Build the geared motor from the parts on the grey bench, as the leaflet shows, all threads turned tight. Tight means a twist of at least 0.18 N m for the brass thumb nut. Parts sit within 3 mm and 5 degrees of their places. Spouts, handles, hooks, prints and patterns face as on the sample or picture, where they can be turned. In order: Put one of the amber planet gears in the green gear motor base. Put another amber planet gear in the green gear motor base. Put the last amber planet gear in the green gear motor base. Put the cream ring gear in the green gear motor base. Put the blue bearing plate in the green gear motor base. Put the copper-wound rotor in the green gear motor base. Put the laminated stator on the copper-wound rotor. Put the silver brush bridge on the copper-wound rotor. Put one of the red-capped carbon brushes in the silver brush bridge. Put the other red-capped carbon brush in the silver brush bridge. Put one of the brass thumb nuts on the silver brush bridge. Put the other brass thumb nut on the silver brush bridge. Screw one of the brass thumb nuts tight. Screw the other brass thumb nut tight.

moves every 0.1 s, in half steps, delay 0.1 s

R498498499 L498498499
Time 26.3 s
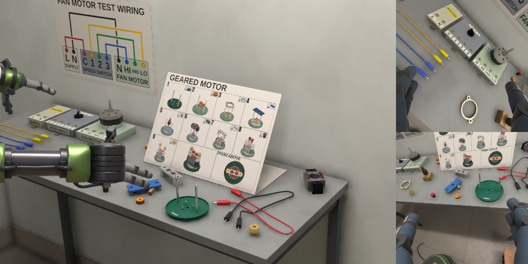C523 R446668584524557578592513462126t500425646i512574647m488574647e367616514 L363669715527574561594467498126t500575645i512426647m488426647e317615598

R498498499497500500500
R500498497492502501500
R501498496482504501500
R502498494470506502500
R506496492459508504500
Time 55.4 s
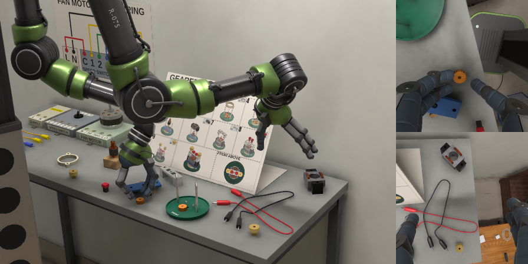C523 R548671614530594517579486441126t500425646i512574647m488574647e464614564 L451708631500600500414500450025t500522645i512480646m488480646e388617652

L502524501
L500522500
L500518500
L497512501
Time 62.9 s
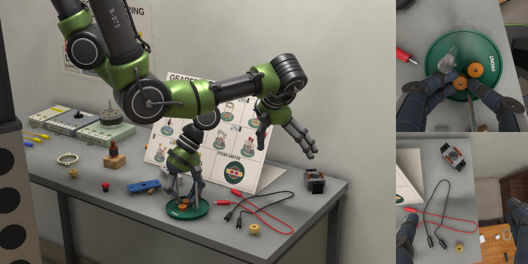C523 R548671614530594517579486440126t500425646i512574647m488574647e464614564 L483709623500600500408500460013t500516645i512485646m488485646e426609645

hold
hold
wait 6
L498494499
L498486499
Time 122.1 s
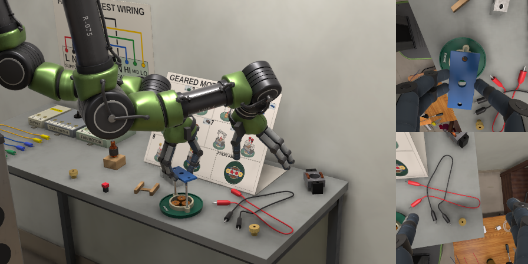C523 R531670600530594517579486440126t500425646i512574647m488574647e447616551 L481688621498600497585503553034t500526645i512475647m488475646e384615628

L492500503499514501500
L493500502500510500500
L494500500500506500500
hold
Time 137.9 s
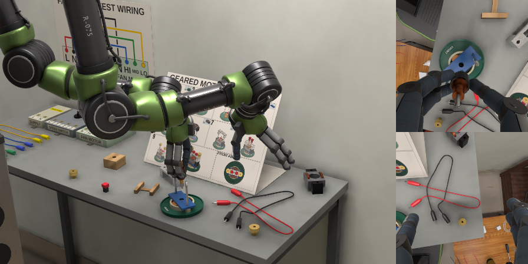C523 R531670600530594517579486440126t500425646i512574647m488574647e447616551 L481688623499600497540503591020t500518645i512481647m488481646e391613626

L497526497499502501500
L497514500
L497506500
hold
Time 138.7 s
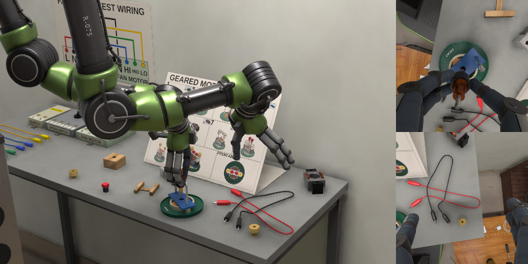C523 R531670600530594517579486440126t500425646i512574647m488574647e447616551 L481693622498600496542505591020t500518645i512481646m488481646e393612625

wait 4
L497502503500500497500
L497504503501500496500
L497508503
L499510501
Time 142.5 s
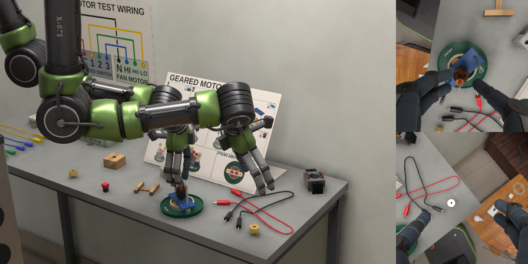C523 R525670575532594511533500406096t500443646i512556647m488556647e427616547 L481691623500600497542503591030t500524646i512477646m488477646e392613625

R497498497 L496412499503500481500
L496428499503500481500
L496448499503500481500
L494468500503500484500
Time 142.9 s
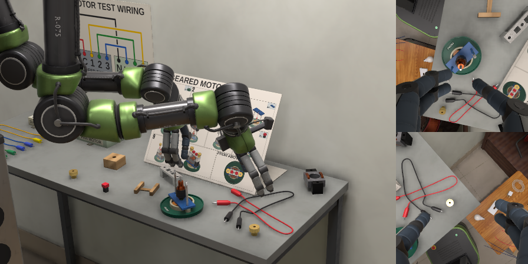C523 R525670574532594510530500405097t500443646i512556647m488556647e426616547 L481679623506600497542500591030t500524646i512477646m488477646e385614627

L496482502502500489500
hold
hold
L499498499
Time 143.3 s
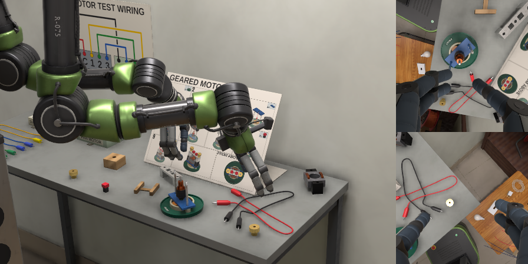C523 R525670574532594510530500405097t500443646i512556647m488556647e426616548 L481673623514599499542495591030t500524646i512477646m488476646e382615627

hold
hold
R496498499
hold
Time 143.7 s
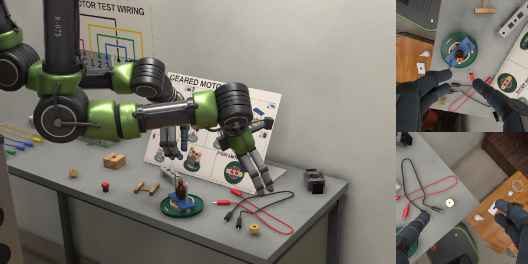C523 R525670574532594510530500405097t500443646i512556647m488556647e426616548 L481673623515599499541495591030t500524646i512477646m488476646e381615627

R494498500
hold
hold
hold
B501500501
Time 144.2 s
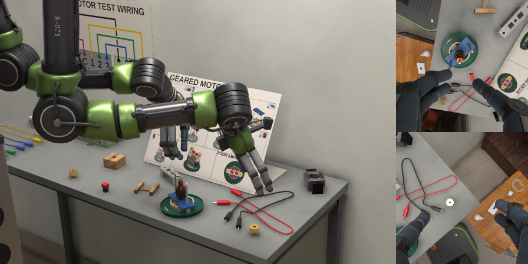C523 R525670574532594510530500405097t500443646i512556647m488556647e425616547 L481673623515599499541495591030t500524646i512477646m488476646e381615627

B507501507
B519502517
B533503529
B544504539
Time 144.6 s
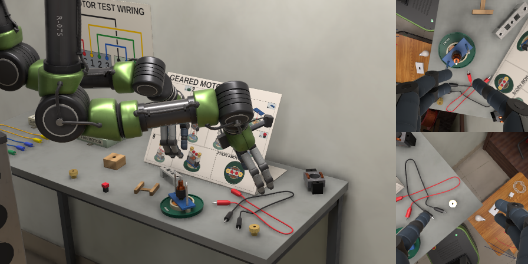C523 R526669579533594511532500405097t500443646i512556647m488556647e428616551 L481673626515599500540494592030t500524646i512477646m488476646e383615629

B550505545
B551505545
B547505541
B538504534
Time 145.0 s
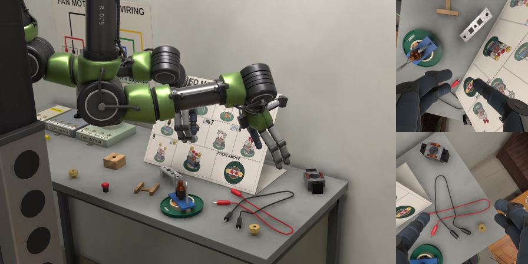C523 R539670612531594514543500410097t500443646i512556647m488556647e444616570 L489673653514599501528495596030t500524646i512477646m488476646e389615643

B525503524
B511501511
hold
hold
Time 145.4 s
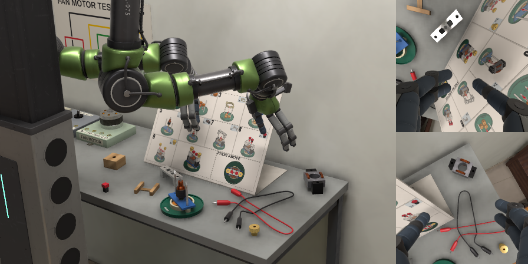C523 R543670632529594516550499413097t500443646i512556647m488556647e452616583 L490673670515599502521495598030t500524646i512477646m488476646e392615652

hold
hold
R503502508500500500500
hold
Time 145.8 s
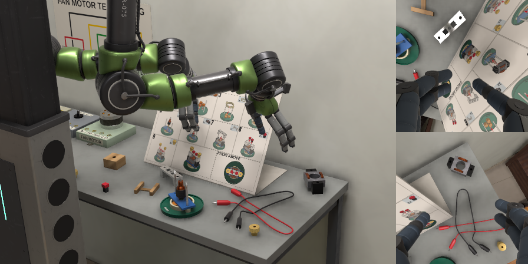C523 R543669629530594517550500413097t500443646i512556647m488556647e452616583 L490673667515599502521494598030t500524646i512477646m488476646e392615651

hold
hold
hold
hold
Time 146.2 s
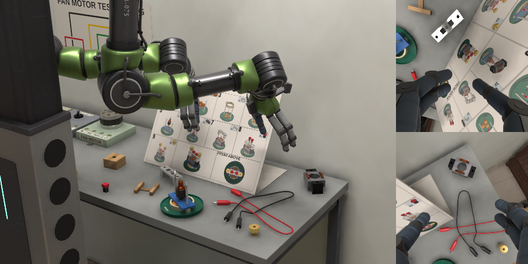C523 R543670631530594517550500413097t500443646i512556647m488556647e452616583 L490673669515599502521495598030t500524646i512477646m488476646e392615652

hold
hold
R498492501
R498484501500502503500
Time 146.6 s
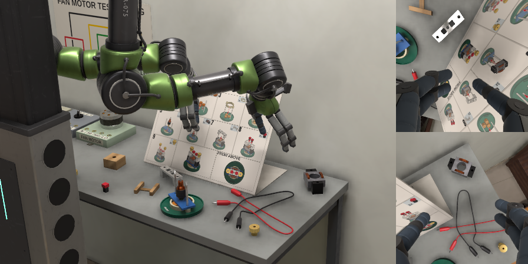C523 R543670631530594517550500413097t500443646i512556647m488556647e452616583 L490673668515599502521495598030t500524646i512477646m488476646e392615652

R501466502501506504500
R507450502500510507500
R520432510502516506500
R537424520505522506500
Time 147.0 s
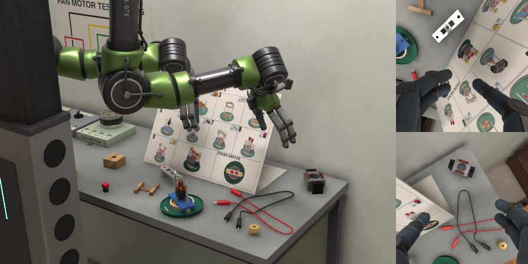C523 R544666631528595516548501412097t500443646i512556647m488556647e453616583 L490673668515599502521495598030t500524646i512477646m488476646e392615652

R559430533506526505500
R578450545508530504500
R591490553509530506500
R595530552508530507500
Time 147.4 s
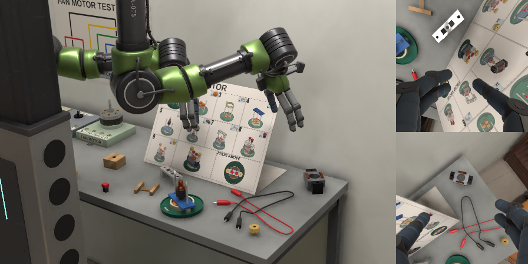C523 R552656635527595515536505407097t500443646i512556647m488556647e461617585 L490673668515599502521495598030t500524646i512477646m488476646e392615652

R587574548504528512500
R575606542501526514500
R558628532494524519500
R542634524491520522500
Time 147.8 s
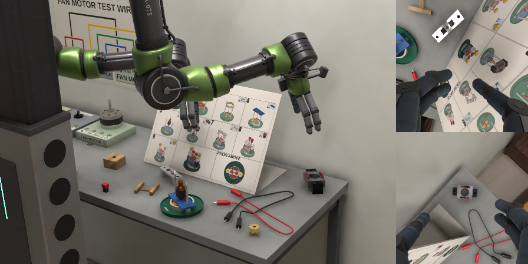C523 R566664643524596514521509403097t500443646i512556647m488556647e474616590 L490673668515599502521495598030t500524646i512477646m488476646e392615652

R529628516489516523500
R517616510488512524500
R509600506489510523500
R505584504490508520500
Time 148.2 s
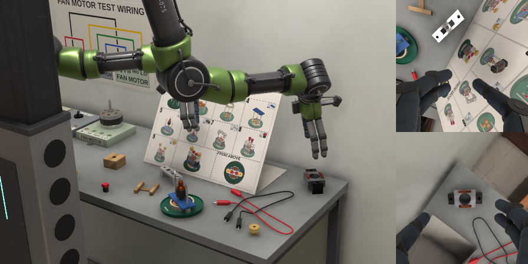C523 R572684646513599507510506401097t500443646i512556647m488556647e487614595 L490673668515599502521495598030t500524646i512477646m488476646e392615652

R501566502492506516500
R501550502492504513500
R498534501494502509500
R498522501496502505500
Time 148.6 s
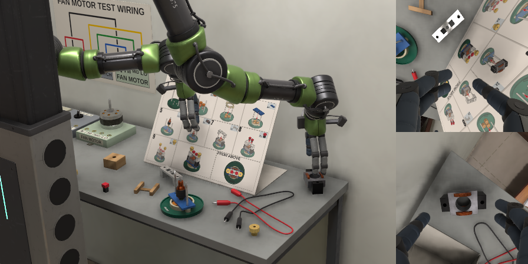C523 R573696646503600502506501400097t500443646i512556647m488556647e496610599 L490673668515599502521495598030t500524646i512477646m488476646e392615652

R497512500
hold
hold
R497498500500500500500
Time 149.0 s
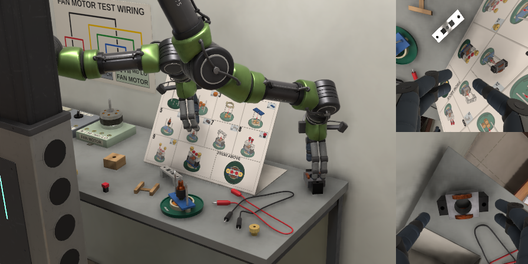C523 R573700646500600500506500400097t500443646i512556647m488556647e499609600 L490673668515599502521495598030t500524646i512477646m488476646e392615652

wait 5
R498498501
hold
hold
hold
hold
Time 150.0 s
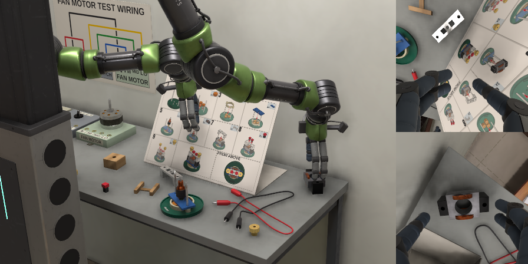C523 R573700647500600500506500400097t500443646i512556647m488556647e500609600 L490673668515599502521495598030t500524646i512477646m488476646e392615652

R499500498
R500506497
R502514496
R501522494
R499526496
R498528497
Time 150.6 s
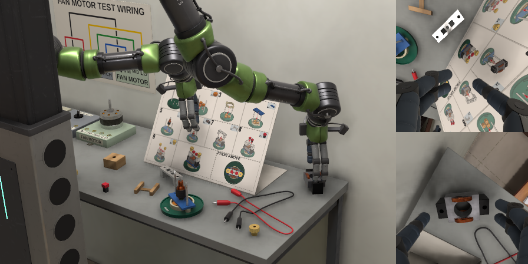C523 R573702646500600500506500400097t500443646i512556647m488556647e501608600 L490673668515599502521495598030t500524646i512477646m488476646e392615652

R497526500500500500500
R497522500
R497516500
hold
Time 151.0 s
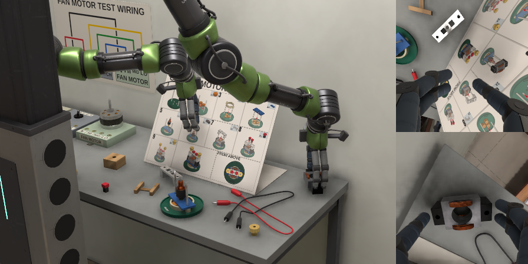C523 R573706646500600500506500400097t500443646i512556647m488556647e504607602 L490673668515599502521495598030t500524646i512477646m488476646e392615652

R497504500
hold
hold
hold
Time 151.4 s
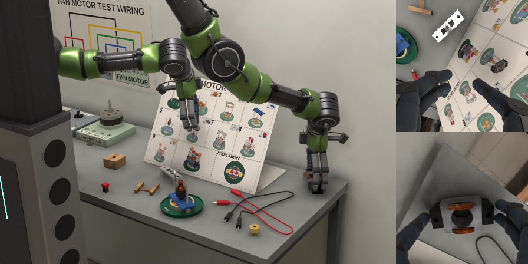C523 R573708646500600500506500400097t500443646i512556647m488556647e505606602 L490673668515599502521495598030t500524646i512477646m488476646e392615652

Rt500503500i500496500m500496500
Rt500504500i500495500m500495500
Rt500504500i500495500m500495500
Rt500504500i500495500m500495500
Rt500504500i500495500m500495500
Rt500500499i500499500m500499500
Rt500506500i500496500m500496500
Rt500513500i500491500m500491500
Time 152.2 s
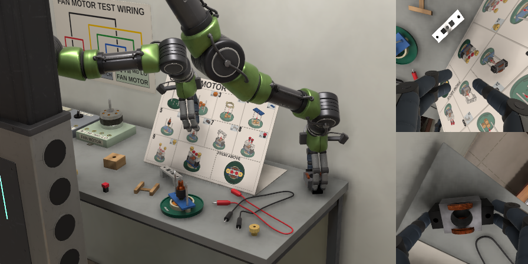C523 R573708646500600500506500400087t500447646i512551646m488551646e506606602 L490673668515599502521495598030t500524646i512477646m488476646e392615652

Rt500518500i500487500m500487500
hold
Rt500518499i500485500m500485500
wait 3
R497492500 L491498502501500494500
R497486500 L485496503503500490500
R497476500 L467494509504500485500
R497464500 L452490515506500481500
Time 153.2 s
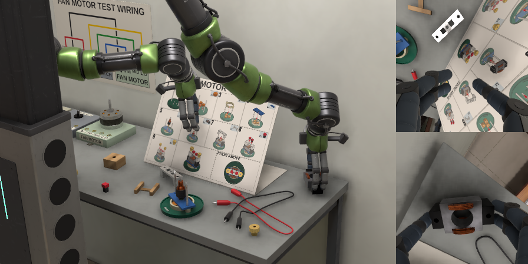C523 R573707646500600500506500400084t500449645i512551646m488551646e505606602 L490673669516599503521494598030t500524646i512477646m488476646e390615652

R497458500 L427488526506500481500
R497456500 L410486533507498482500
R496462501 L398488537507498485500
R498470501 L398488537507498490500
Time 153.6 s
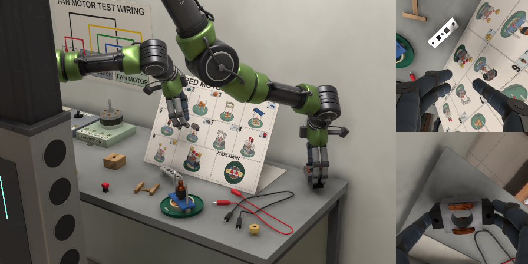C523 R573703646500600500506500400084t500449645i512551646m488551646e502608601 L483672671524597505521490597030t500524646i512477646m488476646e377617652

L408490533507500492500
L421494528505500494500
L441496521505500494500
L459498515
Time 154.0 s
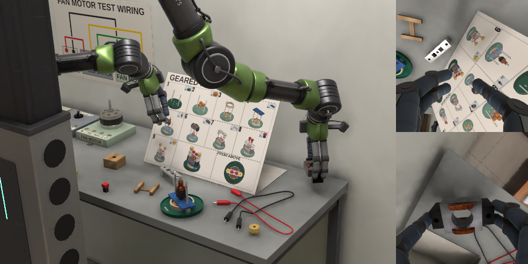C523 R573699646500600500506500400084t500449645i512551646m488551646e500609600 L467670678530595509519485597030t500524646i512477646m488476646e361615651

L476498508
hold
hold
hold
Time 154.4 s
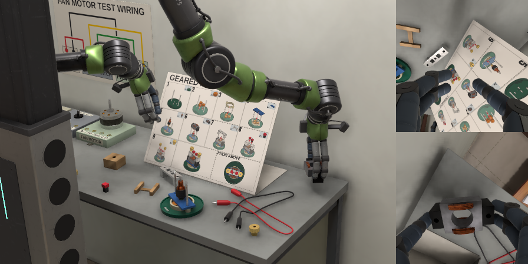C523 R573699646500600500506500400084t500449645i512551646m488551646e500609600 L462670680532594510519483597030t500524646i512477646m488476646e355614650

hold
B498501496
B494505485
B487510469
B480515453
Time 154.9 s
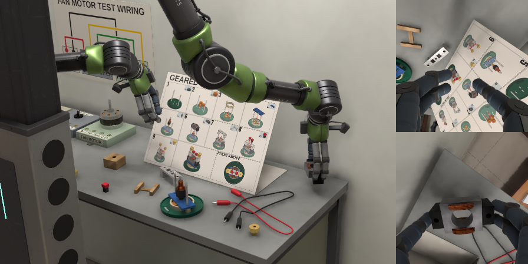C523 R573699643500600500504500400084t500449645i512550646m488551646e499609598 L463670679532594509520483596030t500524646i512477646m488476646e355614651

B474519441
B471523432
B469524428
B470524428
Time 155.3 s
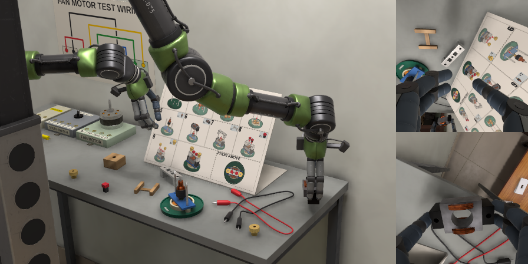C523 R565699613500600500488500401084t500449645i512550646m488551646e484609581 L462670665533594504535483592030t500524646i512477646m488476646e351614656

B472522433
B476519442
B481515454
B487510469
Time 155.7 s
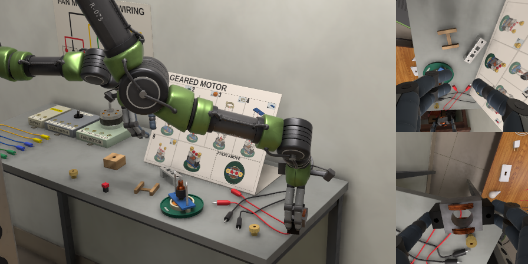C523 R549699579500600500469500405084t500449645i512551646m488551646e465609563 L458670651534594498553483583030t500524646i512477646m488476646e348614662

B494504486
hold
hold
hold
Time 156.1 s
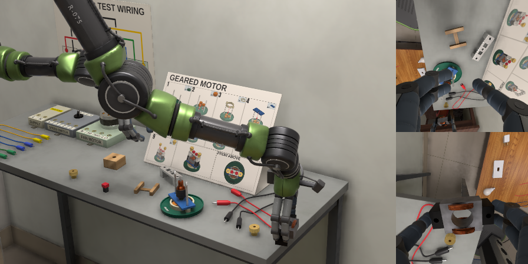C523 R543699570500600500464500407084t500449645i512551646m488551646e458609558 L456670647534594496557483580030t500524646i512477646m488476646e347614664

hold
hold
hold
hold
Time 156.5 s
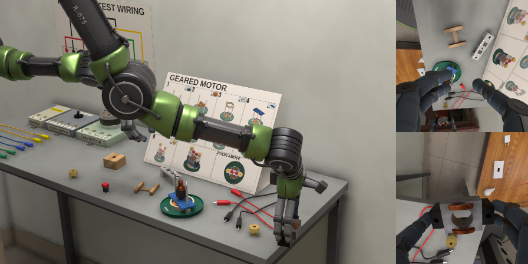C523 R545699570500600500464500407084t500449645i512551646m488551646e458609558 L458670646533594496557483580030t500524646i512477646m488476646e347614664

hold
hold
R496494503500498496500
R490488506500496491500
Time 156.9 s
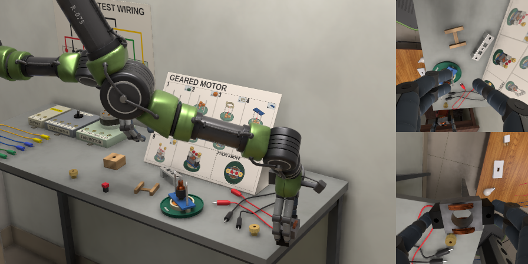C523 R544699570500600500464500407084t500449645i512551646m488551646e458609558 L457670647533594496557483580030t500524646i512477646m488476646e347614664

R476476514501492482500
R464464523502486471500
R446452539502480464500
R430442550505474459500
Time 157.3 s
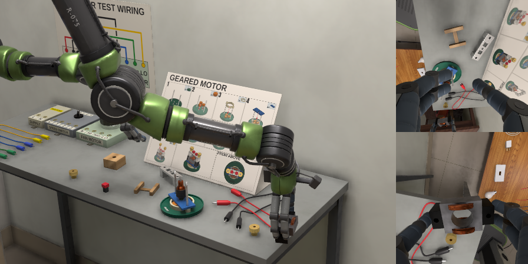C523 R543698571505600500466502406084t500449645i512551646m488551646e451612559 L457670646533594496557483580030t500524646i512477646m488476646e347614664

R414434564504468461500
R400432577503464465500
R389434587502462476500
R381438594502462485500
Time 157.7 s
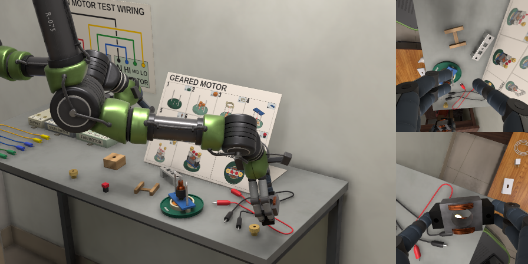C523 R531688581527596505483510402084t500449645i512551646m488551646e429616561 L457670647533594496557483580030t500524646i512477646m488476646e347614664

R376446598501460494500
R375454600501460498500
R375464600500460504500
R375474600499460511500
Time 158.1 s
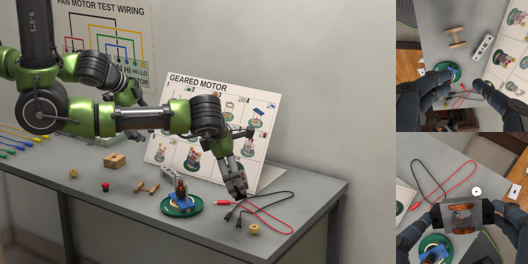C523 R513679596532594511505510401084t500449645i512551646m488551646e412616560 L457670647533594496557483580030t500524646i512477646m488476646e347614664

R382484597495460518500
R390494590489460524500
R405502580482464529500
R420508570478466531500
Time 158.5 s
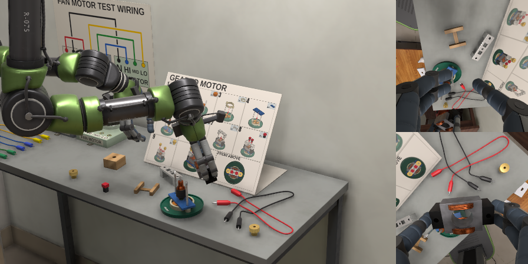C523 R495676611522596514525509403084t500449645i512551646m488551646e406615555 L457670647533594496557483580030t500524646i512477646m488476646e347614664

R439512555475472532500
R453514543477478528500
R469514526481484521500
R482512515
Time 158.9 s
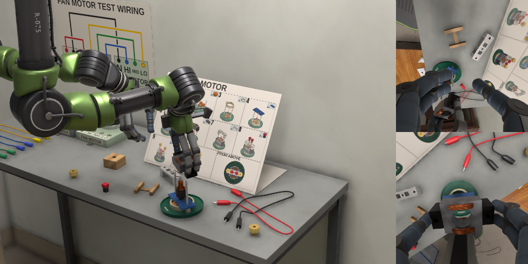C523 R483678620505600504539502408084t500449645i512551646m488551646e414616557 L457670647533594496557483580030t500524646i512477646m488476646e347614664

R490508506
hold
hold
hold
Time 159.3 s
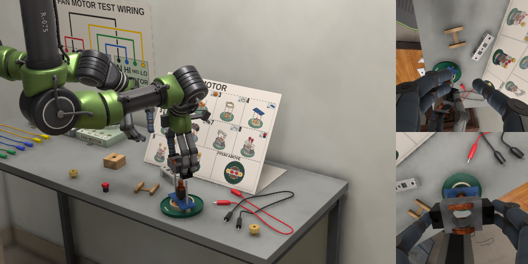C523 R481680622500600499543500410084t500449645i512551646m488551646e417616558 L457670647533594496557483580030t500524646i512477646m488476646e347614664

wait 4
R498498499
hold
hold
hold
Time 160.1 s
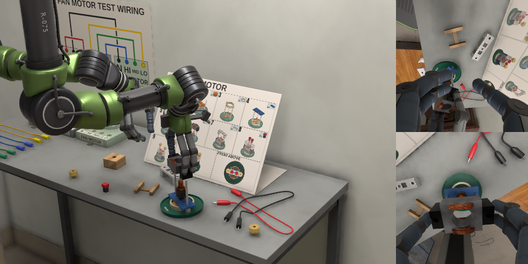C523 R481681622500600500543500410084t500449645i512551646m488551646e417617559 L457670647533594496557483580030t500524646i512477646m488476646e347614664

R498502499
R497504498501502498500
R497508498
R497510498
R498512499
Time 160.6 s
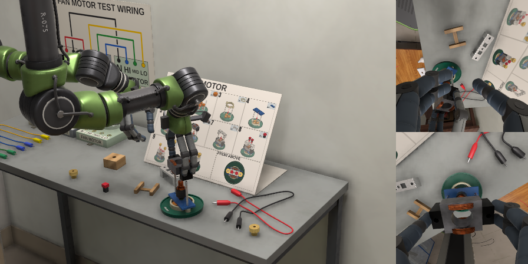C523 R481681622500600500542500409084t500449645i512551646m488551646e417616558 L457670647533594496557483580030t500524646i512477646m488476646e347614664

R498514499
R498514499
R498512499
R498512499
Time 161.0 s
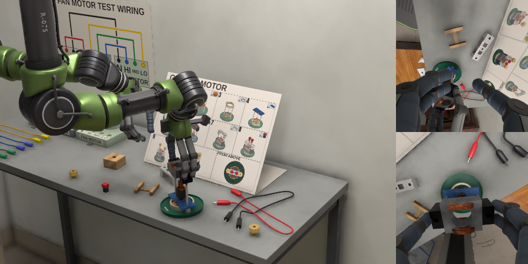C523 R481684622500600500542500409084t500449645i512551646m488551646e417616558 L457670647533594496557483580030t500524646i512477646m488476646e347614664

R498512499
R498512499
R498512499
R498514499
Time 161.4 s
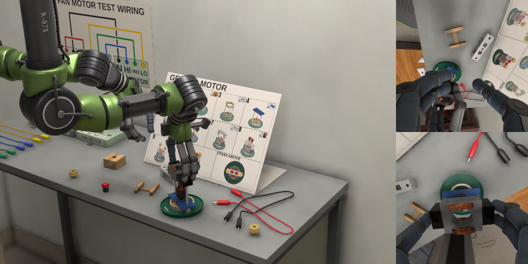C523 R481686622500600500542500409084t500449645i512551646m488551646e417616559 L457670647533594496557483580030t500524646i512477646m488476646e347614664

R498512499
R498512499
R498512499
R498512499
